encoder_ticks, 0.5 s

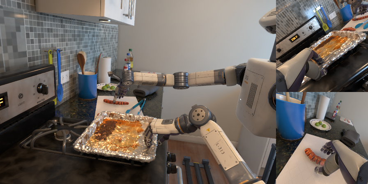R joints 71 24 -63 50 19 -86 111, 773 -358 44, 35 -4 -94, 12 -99 9, 60, tips 15 9 124, 21 84 126, 4 84 125, -12 85 122, -27 87 109. L joints 23 44 -34 135 19 -74 49, 494 145 64, 30 -17 -94, -94 14 -32, 12, tips 15 -29 124, 21 -57 126, 4 -55 125, -14 -52 122, -28 -52 110. Torso joints 709. Camera 486 809 457, 12 -95 -29, -99 -14 8
2852,2320,1334,2613,2262,1071,3311,60,15,9,124,21,84,126,4,84,125,-12,85,122,-27,87,109,2308,2547,1664,3590,2269,1206,2606,12,15,-29,124,21,-57,126,4,-55,125,-14,-52,122,-28,-52,110,709

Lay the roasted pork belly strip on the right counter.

2845,2313,1334,2597,2258,1086,3314,48,15,16,124,21,78,126,4,78,125,-12,79,122,-27,82,110,2311,2546,1663,3589,2272,1202,2605,0,15,-45,120,20,-46,123,5,-53,124,-12,-46,119,-28,-52,109,709
